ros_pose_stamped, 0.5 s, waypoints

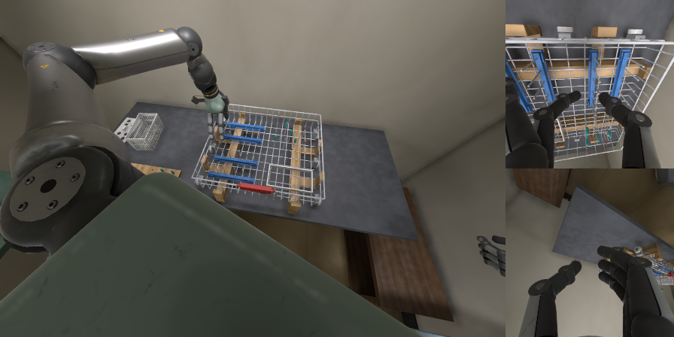R 494 -450 267, 46 45 -76, -81 56 -16, 25, tips 0 -22 145, 23 20 147, 0 21 146, -23 20 147. L 528 448 218, 19 -8 -98, 93 33 16, 27, tips 0 23 145, 23 -102 129, 0 -21 147, -23 -102 129. Base. Camera 112 37 734, 45 28 -85, 54 -84 0
right_pose: {position: {x: 0.4936, y: -0.4498, z: 0.2673}, orientation: {x: -0.458, y: 0.820, z: 0.088, w: 0.331}}
right_gripper: {position: 0.0250}
right_thumb: {thumb_x: 0.0000, thumb_y: -0.0220, thumb_z: 0.1449}
right_index: {index_x: 0.0230, index_y: 0.0203, index_z: 0.1466}
right_middle: {middle_x: 0.0000, middle_y: 0.0206, middle_z: 0.1463}
right_ring: {ring_x: -0.0230, ring_y: 0.0204, ring_z: 0.1465}
left_pose: {position: {x: 0.5283, y: 0.4478, z: 0.2180}, orientation: {x: 0.580, y: 0.808, z: 0.022, w: 0.103}}
left_gripper: {position: 0.0267}
left_thumb: {thumb_x: 0.0000, thumb_y: 0.0232, thumb_z: 0.1450}
left_index: {index_x: 0.0230, index_y: -0.1024, index_z: 0.1291}
left_middle: {middle_x: 0.0000, middle_y: -0.0212, middle_z: 0.1471}
left_ring: {ring_x: -0.0230, ring_y: -0.1023, ring_z: 0.1291}
base: {forward: 0.0000, left: 0.0000, turn_left: 0.000}

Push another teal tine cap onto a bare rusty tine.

right_pose: {position: {x: 0.4938, y: -0.4499, z: 0.2669}, orientation: {x: -0.458, y: 0.820, z: 0.089, w: 0.331}}
right_index: {index_x: 0.0230, index_y: 0.0211, index_z: 0.1464}
right_middle: {middle_x: 0.0000, middle_y: 0.0204, middle_z: 0.1463}
right_ring: {ring_x: -0.0230, ring_y: 0.0206, ring_z: 0.1466}
left_pose: {position: {x: 0.3666, y: 0.5672, z: 0.1755}, orientation: {x: 0.732, y: 0.679, z: -0.016, w: 0.054}}
left_gripper: {position: 0.0265}
left_thumb: {thumb_x: 0.0000, thumb_y: 0.0227, thumb_z: 0.1451}
left_index: {index_x: 0.0230, index_y: -0.1020, index_z: 0.1294}
left_middle: {middle_x: 0.0000, middle_y: -0.0208, middle_z: 0.1471}
left_ring: {ring_x: -0.0230, ring_y: -0.1023, ring_z: 0.1290}
base: {forward: -0.0001, left: 0.0000, turn_left: 0.000}
